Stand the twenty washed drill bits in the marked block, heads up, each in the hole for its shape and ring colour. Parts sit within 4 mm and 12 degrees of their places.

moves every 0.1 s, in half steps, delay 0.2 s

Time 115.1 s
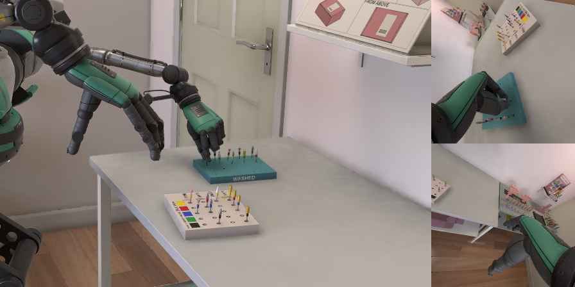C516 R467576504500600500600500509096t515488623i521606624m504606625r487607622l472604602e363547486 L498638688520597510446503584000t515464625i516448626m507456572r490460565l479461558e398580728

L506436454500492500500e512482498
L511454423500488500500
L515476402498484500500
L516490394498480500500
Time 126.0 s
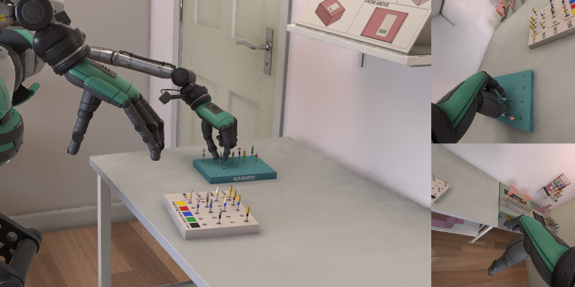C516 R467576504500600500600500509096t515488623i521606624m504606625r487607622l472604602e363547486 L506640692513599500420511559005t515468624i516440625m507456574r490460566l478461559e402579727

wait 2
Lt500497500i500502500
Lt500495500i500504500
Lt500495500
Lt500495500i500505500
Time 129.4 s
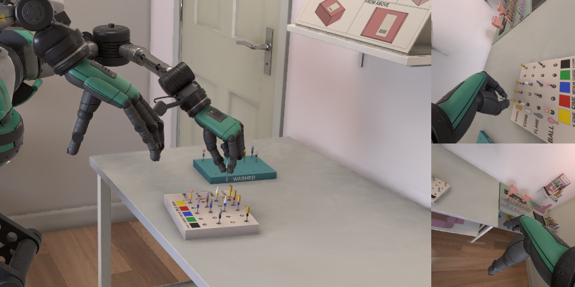C516 R467575504500600500600500509096t515488623i521606624m504606625r487607622l472604602e362547486 L510625622517598512413509549000t515462624i516444625m507457573r490459565l479461558e439573702

L504540418500496498500
L502546453
L501538482
L500520498
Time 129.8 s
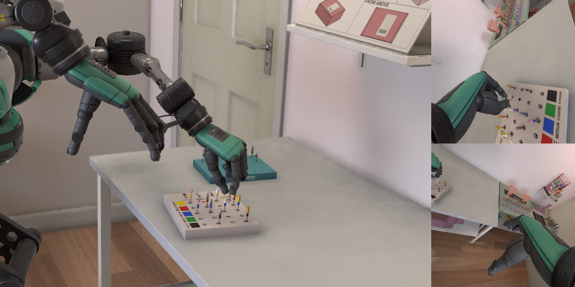C516 R467576504500600500600500509096t515488623i521606624m504606625r487607622l472604602e363547486 L511632605517598513412509547000t515462624i516444625m507457573r490459565l479461558e448576688

L498506500500500500500
hold
hold
hold
L500500502
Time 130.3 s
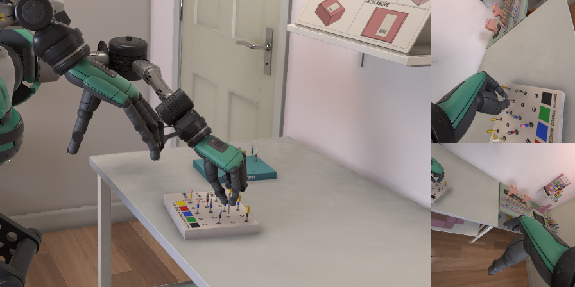C516 R467576504500600500600500509096t515488623i521606624m504606625r487607622l472604602e362547486 L511635604517598513412509547000t515462624i516444625m507457573r490459565l479461558e448577687

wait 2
L500502500507500505500t500498499
L502506500514500508500
L502506498
L500506498t500499500
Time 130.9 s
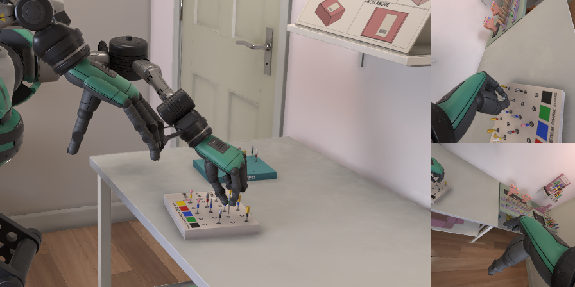C516 R467576504500600500600500509096t515488623i521606624m504606625r487607622l472604602e363547486 L511635605514597518412504547000t515462624i516444625m507457573r490459565l479461558e449577685

L500508500
L500512502
L500514500
L500514500
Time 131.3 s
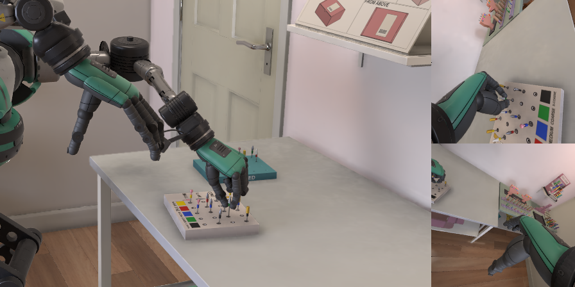C516 R467576504500600500600500509096t515488623i521606624m504606625r487607622l472604602e363547486 L512637605513597519412503547000t515462624i516444625m507457573r490459565l479461558e449577684

L500510500
hold
hold
hold
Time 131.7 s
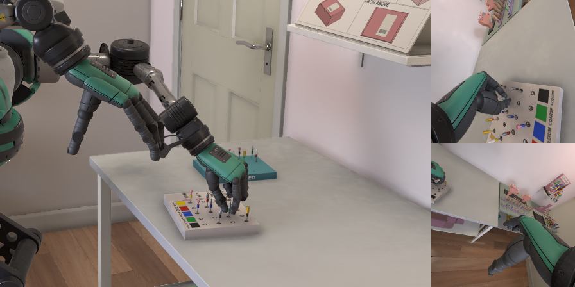C516 R467576504500600500600500509096t515488623i521606624m504606625r487607622l472604602e363547486 L512639605513597519412503547000t515462624i516444625m507457573r490459565l479461558e450579684

Lt500499500
Lt500499500i500501500
Lt500501500i500499500
Lt500502500i500498500
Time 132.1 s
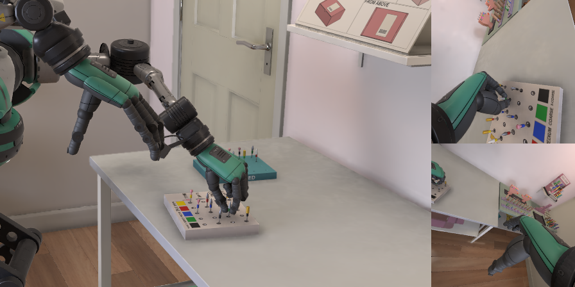C516 R467576504500600500600500509096t515488623i521606624m504606625r487607622l472604602e363547486 L512639605513597519412503547000t515462625i516444625m507457573r490459565l479461558e450579684

Lt500503500i500497500
Lt500504500i499496500
Lt500504500m500500501r500500501l500500501
hold
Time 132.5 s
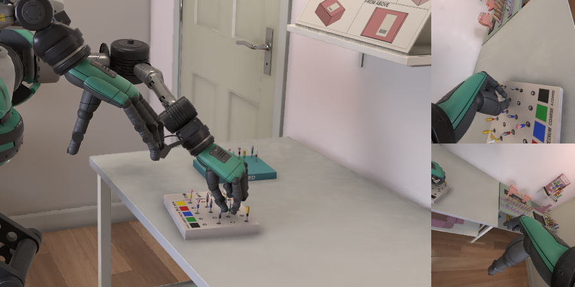C516 R467576504500600500600500509096t515488623i521606624m504606625r487607622l472604602e363547486 L512639605513597519412503547001t515465625i516442625m507457573r490459565l479461558e450579684

hold
Li500499500m500500501
L498490500
L498472500e500480500
L500454512
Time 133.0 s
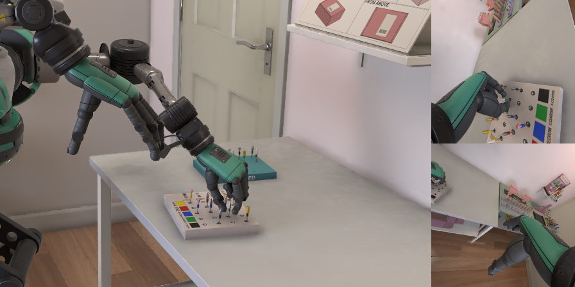C516 R467576504500600500600500509096t515488623i521606624m504606625r487607622l472604602e363547486 L512639605513597519412503547004t515467624i516440625m507456574r491459566l479461559e449578684

L502442534
L502450567500502502500
L504470595500504502500
L505490611500504502500e449494582
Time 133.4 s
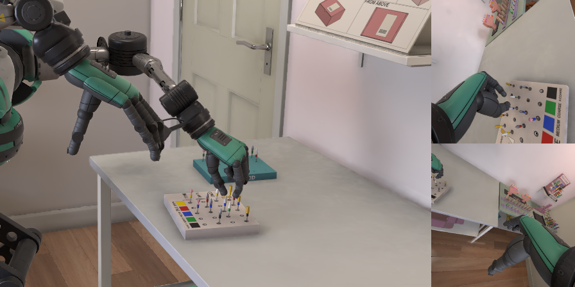C516 R467576504500600500600500509096t515488623i521606624m504606625r487607622l472604602e362547486 L512629611513597519412503547004t515467624i516439625m507456574r491459566l479461559e447573690

L506498617498504502500e445496579
L506500617498504502500e440500574
L504500615498506502500e438506566
L504498615e439504557
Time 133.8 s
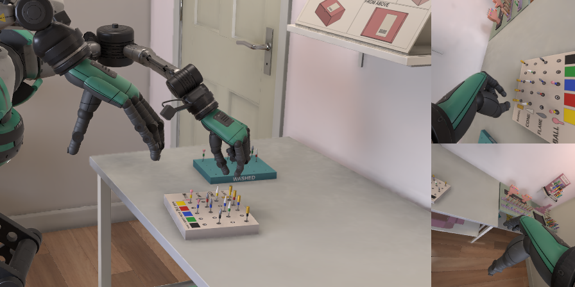C516 R467576504500600500600500509096t515488623i521606624m504606625r487607622l472604602e363547486 L513628635513598518414502550004t515467624i516439625m507456574r491459566l479461559e435573707

L504502615500504502500e440506551
L506500615500506502500e444506542
L506500615e444504538
L504500615498504500500
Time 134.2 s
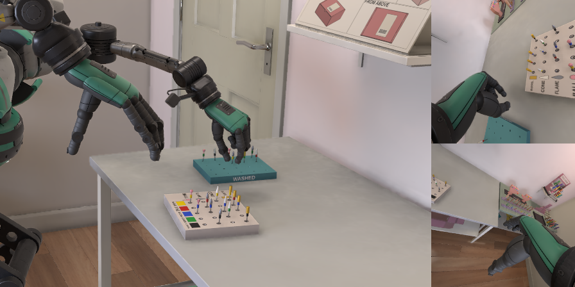C516 R467576504500600500600500509096t515488623i521606624m504606625r487607622l472604602e362547486 L514628659512598517416502554004t515467624i516439625m507456574r491459566l479461559e423574718

L504498615498504500500
L505502609500504502500
L506508601500504502500
L503516577
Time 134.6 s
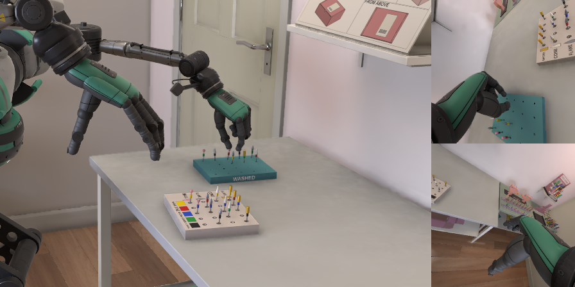C516 R467576504500600500600500509096t515488623i521606624m504606625r487607622l472604602e363547486 L514628682512598515417502556004t515467624i516439625m507456574r491459566l479461559e413576723

L502520546500502500500
L501520520
hold
hold
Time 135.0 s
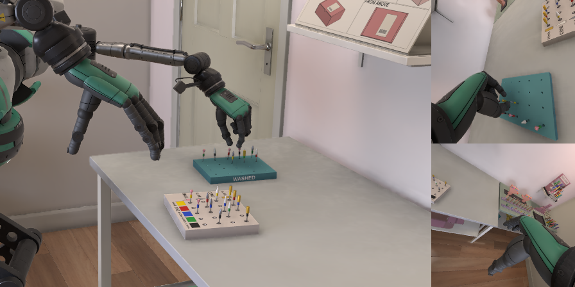C516 R467576504500600500600500509096t515488623i521606624m504606625r487607622l472604602e363547486 L515632693512598515418501557004t515467624i516439625m507456574r491459566l479461559e411578724

L500498500
hold
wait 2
L498520500
L496538501500500502500e500502500
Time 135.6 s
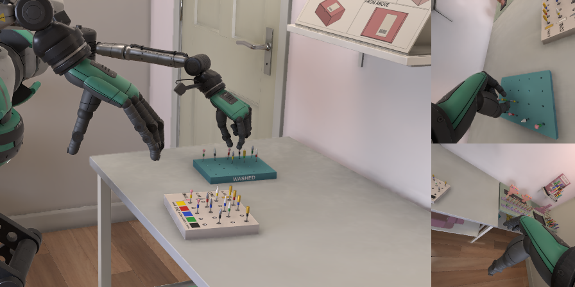C516 R467576504500600500600500509096t515488623i521606624m504606625r487607622l472604602e363547486 L515632694512598515418501557004t515467624i516439625m507456574r491459566l479461559e411578724

L496538501
L500522500
L498512500
L498504500
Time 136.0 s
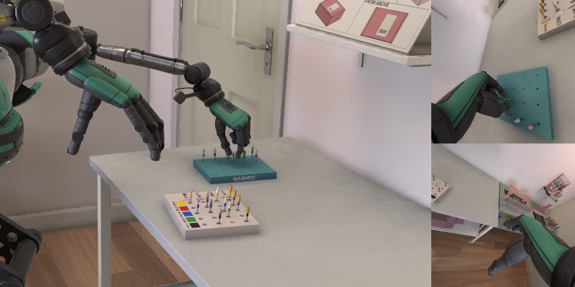C516 R467576504500600500600500509096t515488623i521606624m504606625r487607622l472604602e363547486 L515638694511598515418501557004t515467624i516439625m507456574r491459566l479461559e411578724

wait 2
Lt500497500i500502500
Lt500494500i500504500
hold
Lt500495500i500504500
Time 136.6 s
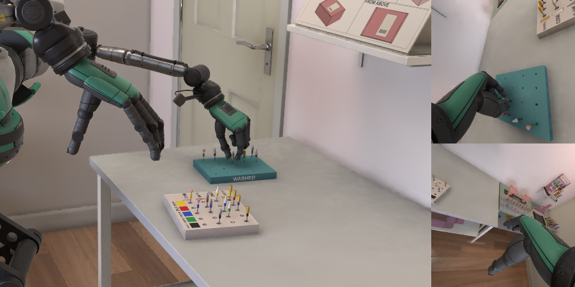C516 R467576504500600500600500509096t515488623i521606624m504606625r487607622l472604602e363547486 L514639694511598515418501557003t515466625i516440625m507456574r491459566l479461559e411579724

Lt500495500i500504500
Lt500498500i500504500
Lt500498499i500501499
Li500501499m500500499
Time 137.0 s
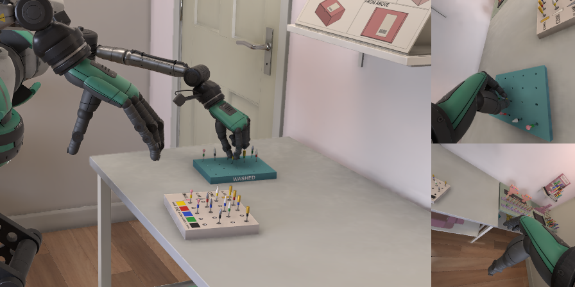C516 R467576504500600500600500509096t515488623i521606624m504606625r487607622l472604602e363547486 L514639694511598515418501557000t515461625i516444626m507456574r491459566l479461559e411578724

Lr500500499l500500499
Lm500500498
hold
hold
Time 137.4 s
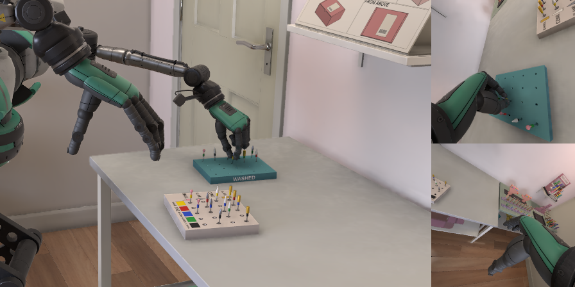C516 R467576504500600500600500509096t515488623i521606624m504606625r487607622l472604602e363547486 L514639694511598515418501557000t515461624i516444625m507456573r491459565l479461559e411579724

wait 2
L496494503496500490500
L493488505493500483500
L492478503494500487500
L498464498
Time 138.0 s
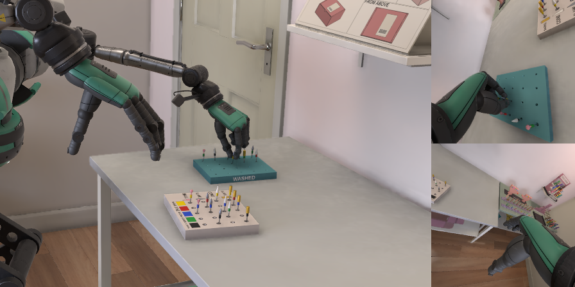C516 R467576504500600500600500509096t515488623i521606624m504606625r487607622l472604602e363547486 L514638694517598513418507557000t515461624i516444625m507456572r491459565l479461558e408579725

L497444482
L491434463500498500500
L482446430500496500500
L477468405500496500500
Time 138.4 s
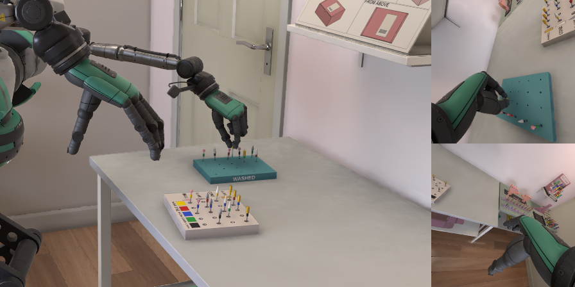C516 R467576504500600500600500509096t515488623i521606624m504606625r487607622l472604602e363547486 L513628691519597511418509557000t515461624i516444625m507456572r491459565l479461558e406577726

L475488391498496500500e519488493
L474496387498494500500
L472500387500494500500t501499500
L472502387500494500500
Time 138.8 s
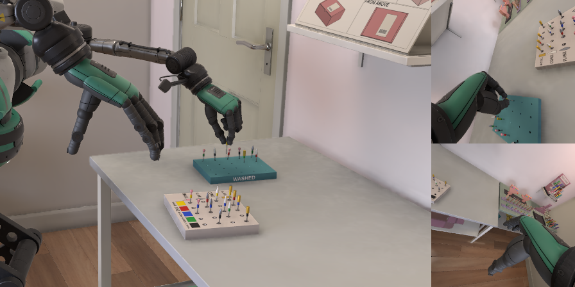C516 R467576504500600500600500509096t515488623i521606624m504606625r487607622l472604602e363547486 L508624669519597512416510554000t515461624i516444625m507456572r491459565l479461558e410575725

L474500389498494500500
L474500387498494498500e559494465
L474502387498494498500e564492458
L475506391
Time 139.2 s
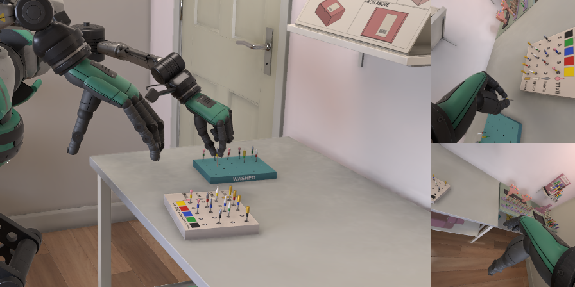C516 R467576504500600500600500509096t515488623i521606624m504606625r487607622l472604602e363547486 L503624646519597512414510550000t515461625i516444625m507456572r491459565l479461558e420575719

L477524406500496500500t500498499
L481542426500496500500
L488544455
L495536483
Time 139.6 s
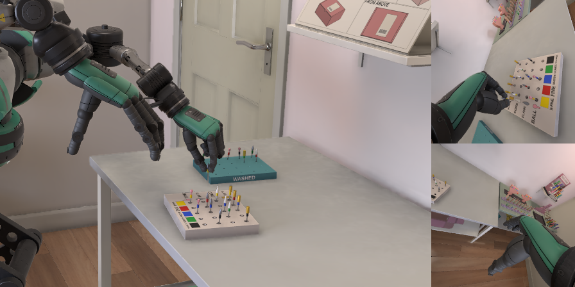C516 R467576504500600500600500509096t515488623i521606624m504606625r487607622l472604602e363547486 L499627628519597513413511547000t515461624i516444625m507456572r491459565l479461558e430575712

L499520496
hold
L500500500
hold
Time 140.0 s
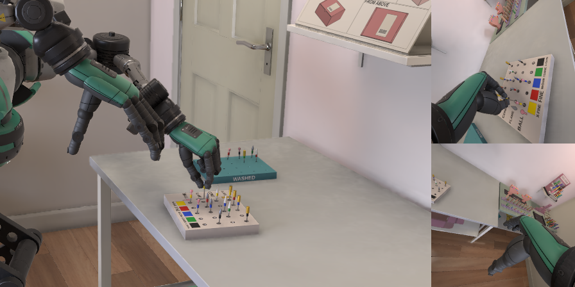C516 R467576504500600500600500509096t515488623i521606624m504606625r487607622l472604602e363547486 L498633624519597513412511547000t515461624i516444625m507456572r491459565l479461558e434579708

hold
L498504500504498501500
L498508498506498501500
L500512498506500501500
L500514500
L500514500
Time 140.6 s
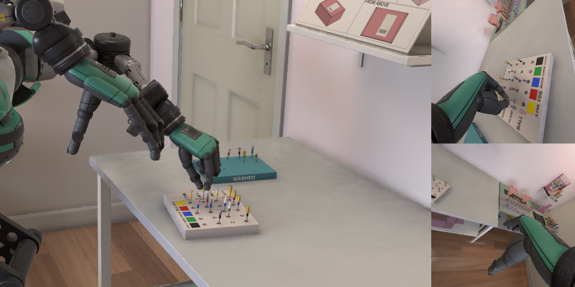C516 R467576504500600500600500509096t515488623i521606624m504606625r487607622l472604602e363547486 L497635624518597515412509547000t515461624i516444625m507456572r491459565l479461558e436579706

L498514500
L498510500
L500504500
hold
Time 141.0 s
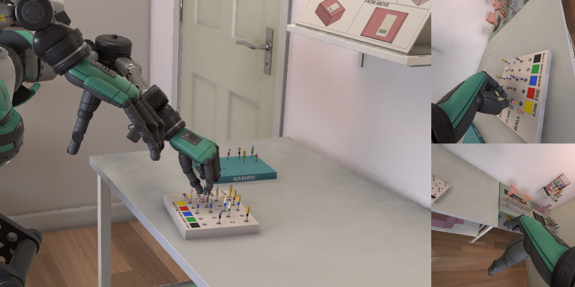C516 R467576504500600500600500509096t515488623i521606624m504606625r487607622l472604602e363547486 L497637624518597516412508547000t515461624i516444625m507456572r491459565l479461558e436580706

hold
Lt499499500
Lt500499500i500501500
Lt500501500i500499500
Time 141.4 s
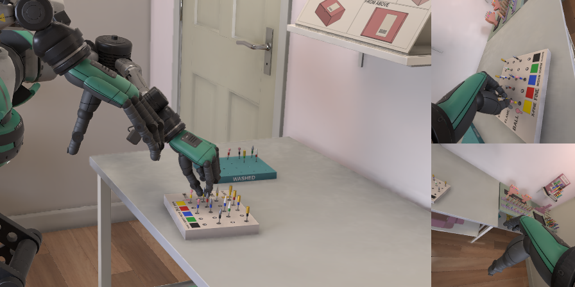C516 R467576504500600500600500509096t515488623i521606624m504606625r487607622l472604602e363547486 L497638624518597516412509547000t515461624i516444625m507456572r491459565l479461558e436580706

Li500498500
Lt501502500i500498500
Lt500503500i499497500
Lt500505500i499497500m500500501r500500501
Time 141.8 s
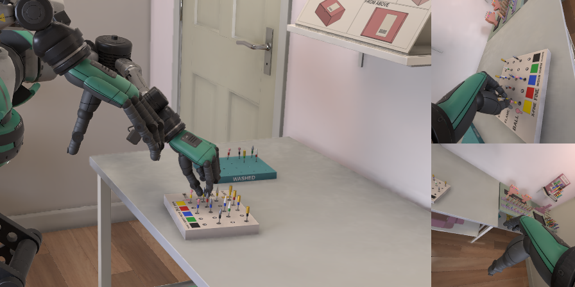C516 R467576504500600500600500509096t515488623i521606624m504606625r487607622l472604602e363547486 L497638624518597516412509547000t515462624i516443625m507456572r491459565l479461558e436580706

Ll500500501
Lm500500502
Li500499500
L500496500
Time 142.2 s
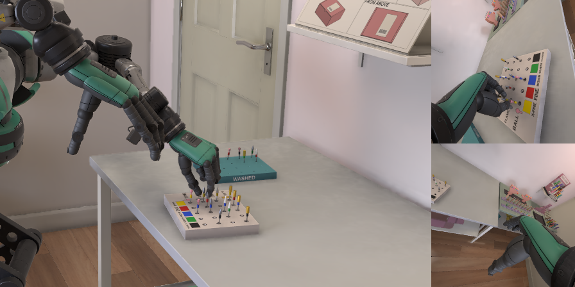C516 R467576504500600500600500509096t515488623i521606624m504606625r487607622l472604602e363547486 L497638624518597516412509547004t515467624i516440625m507456573r491459566l479461559e436580706

L500482500e498486502
L501464504e495478505
L507452527500502500500e481474520
L516450554500504500500e465476535
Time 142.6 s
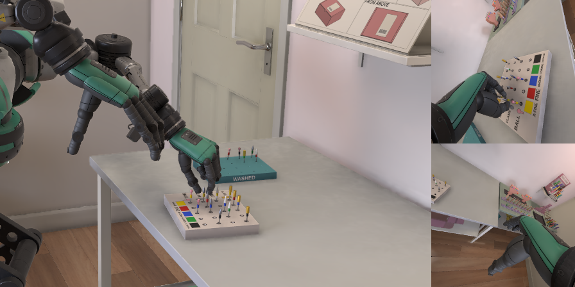C516 R467576504500600500600500509096t515488623i521606624m504606625r487607622l472604602e362547486 L498634624518597516412509547004t515467624i516439625m507456574r491459566l479461559e435578706

L526466581500506500500e451486545
L533484598500508500500e447494544
L537498607502510502500e443500545
L537500607502510502500e449502535
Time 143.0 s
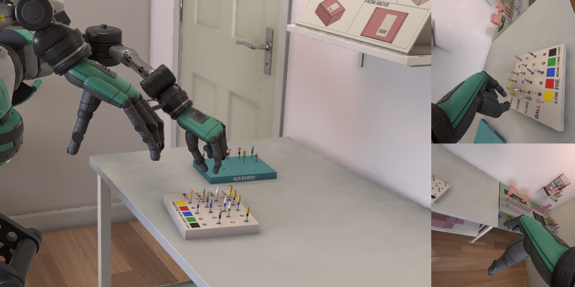C516 R467576504500600500600500509096t515488623i521606624m504606625r487607622l472604602e363547486 L502627639519597516414508550004t515467624i516439625m507456574r491459566l479461559e426575715

L537496607502510502500e454500528
L535500608502510502500e461502523
L535498608502512500500e469502518
L535500608502512500500e478502512
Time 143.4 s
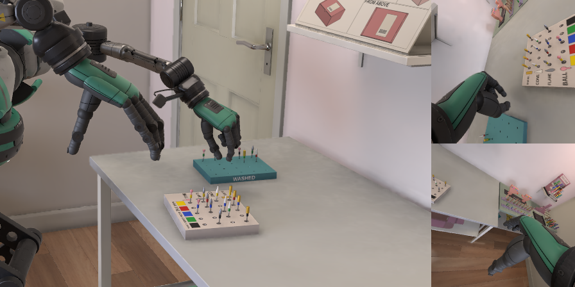C516 R467576504500600500600500509096t515488623i521606624m504606625r487607622l472604602e362547486 L510627661519597516418507557004t515467624i516439625m507456574r491459566l479461559e417575721

L537498605502510500500
L534500604502510500500
L531506596502508500500
L527512585502506500500
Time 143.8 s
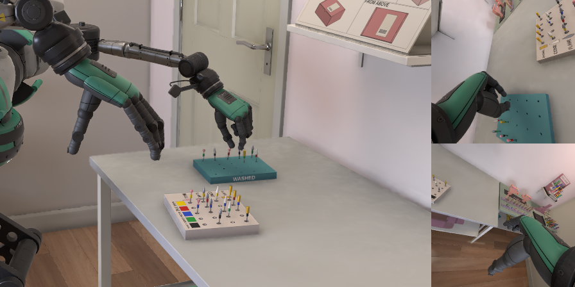C516 R467576504500600500600500509096t515488623i521606624m504606625r487607622l472604602e362547486 L517627683520597515423506563004t515467624i516439625m507456574r491459566l479461559e413576723

L520520555502504502500
L511524529
L504514510
hold
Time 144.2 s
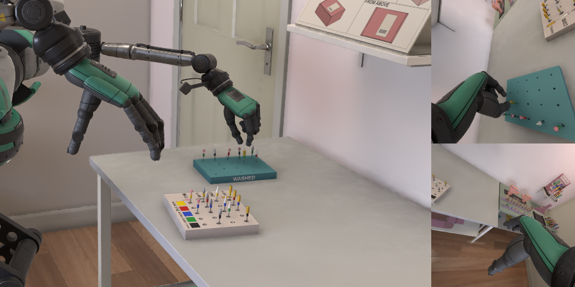C516 R467576504500600500600500509096t515488623i521606624m504606625r487607622l472604602e363547486 L522631696519597515425505565004t515467624i516439625m507456574r491459566l479461559e414578722

hold
hold
L500500500
hold
hold
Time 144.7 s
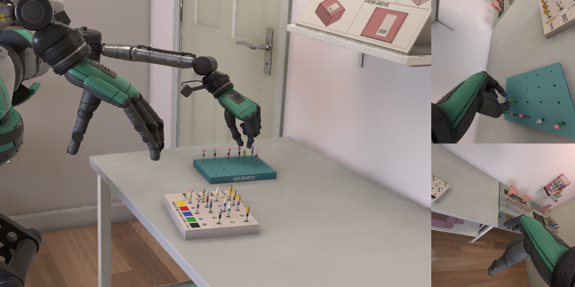C516 R467576504500600500600500509096t515488623i521606624m504606625r487607622l472604602e363547486 L522632696519597515424505565004t515467624i516439625m507456574r491459566l479461559e414578723

L500524500
L502546500
L502546500502500500500
L500526500
L498510500e500496500
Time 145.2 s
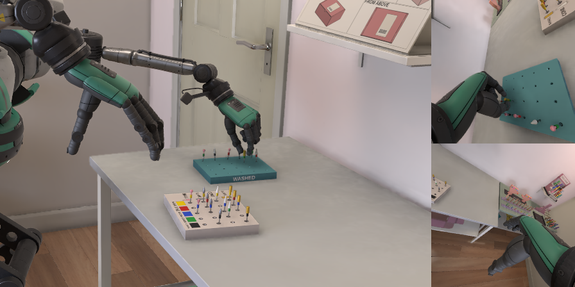C516 R467576504500600500600500509096t515488623i521606624m504606625r487607622l472604602e363547486 L522639696519597516424504565004t515467624i516439625m507456574r491459566l479461559e415580722

hold
L500498500
hold
Lt500498500i500502500
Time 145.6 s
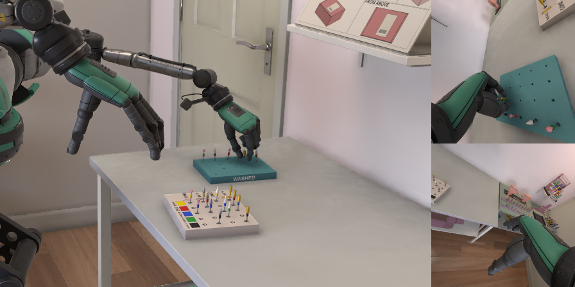C516 R467576504500600500600500509096t515488623i521606624m504606625r487607622l472604602e362547486 L522640696520597516424504565004t515467624i516439625m507456574r491459566l479461559e415580722

Lt500495500i500504500
hold
Lt500496500i501505500
L500500500t500496500i501505500
Lt500496500i501505500
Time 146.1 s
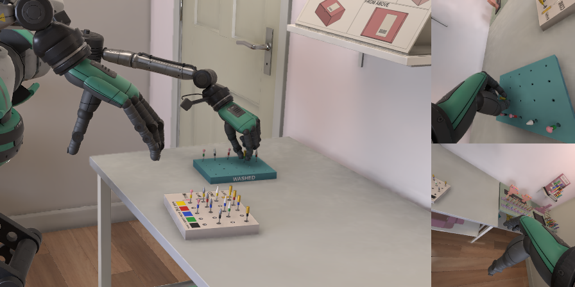C516 R467576504500600500600500509096t515488623i521606624m504606625r487607622l472604602e363547486 L522640696520597516424504565000t515462624i516443625m507456574r491459566l479461559e415580722

Lt500499500i500502500
Li500501499m499500499
Lr499500499l500500499
Lt500499499m500500498
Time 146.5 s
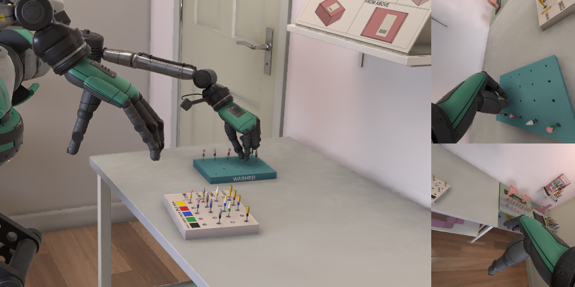C516 R467576504500600500600500509096t515488623i521606624m504606625r487607622l472604602e363547486 L522640696520597516424504565000t515462625i516446626m507456574r491459566l479461559e415580722

hold
hold
hold
hold
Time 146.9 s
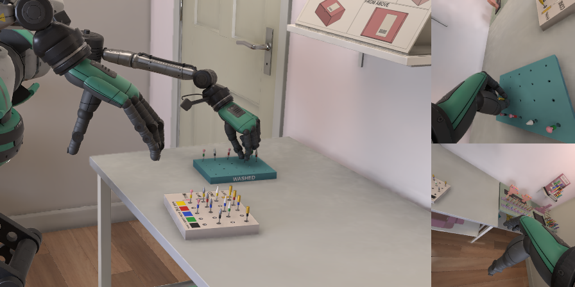C516 R467576504500600500600500509096t515488623i521606624m504606625r487607622l472604602e363547486 L522640696520597516424504565000t515462624i516445625m506456572r490460565l478461558e415580722

Lt500499500i500501500
Lt500501500i500499500
Lt500502500i500498500
Lt500503500i500497500
Lt500503500i500497500
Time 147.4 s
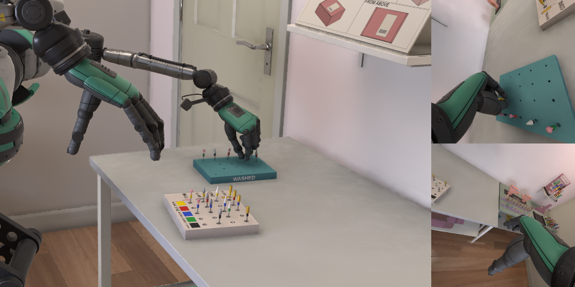C516 R467576504500600500600500509096t515488623i521606624m504606625r487607622l472604602e363547486 L522640696520597516424504565000t515463624i516444625m507456572r490460565l478461558e415580722

Lt500503500i499496500m500500501r500500501l500500501
hold
Lt500502500i499497500m500500502
hold
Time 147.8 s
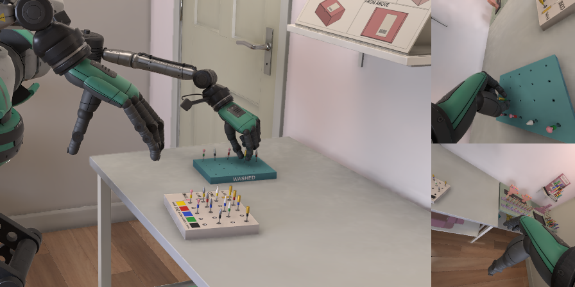C516 R467576504500600500600500509096t515488623i521606624m504606625r487607622l472604602e363547486 L522640696520597516424504565003t515466624i516440625m507456573r490460566l478461559e415580722

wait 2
L505494503494500511500
L509490505490500522500
L506496501493500517500
L502504498
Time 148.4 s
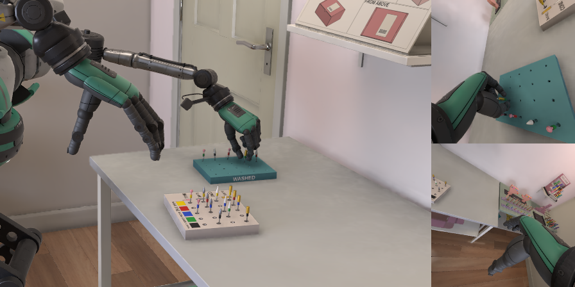C516 R467576504500600500600500509096t515488623i521606624m504606625r487607622l472604602e362547486 L522640697515598514424502565005t515468624i515439625m507456574r490460566l478461559e419580720

hold
hold
hold
hold
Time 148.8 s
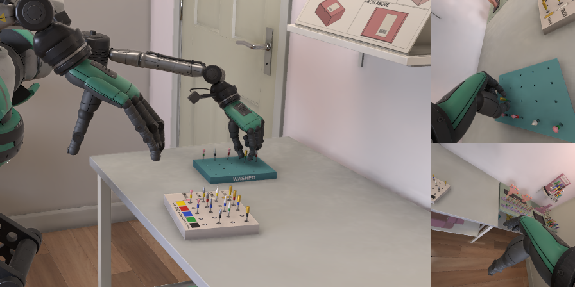C516 R467576504500600500600500509096t515488623i521606624m504606625r487607622l472604602e363547486 L523640697509599512424499565005t515468624i515439625m507456574r490460566l478461559e420580719

Lt500495500i500504500
hold
Lt500495500i500505500
Lt500496500i501505500
Lt500496500i501505500
